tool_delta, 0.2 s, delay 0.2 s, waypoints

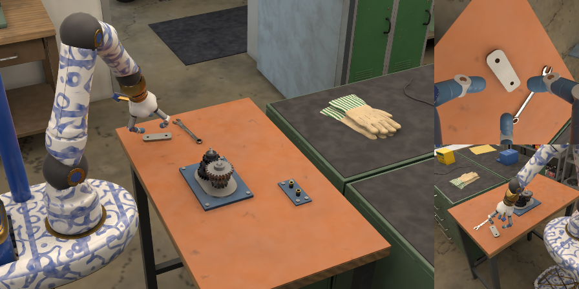R -228 1005 1580, 16 91 37, 76 -35 54, 57, tips 0 -37 138, 31 18 138, -31 18 138. Base. Camera 1078, -1 57 82, 100 2 0

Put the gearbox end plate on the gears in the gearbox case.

R497499521514492500501i501500501m500500500 B500500500
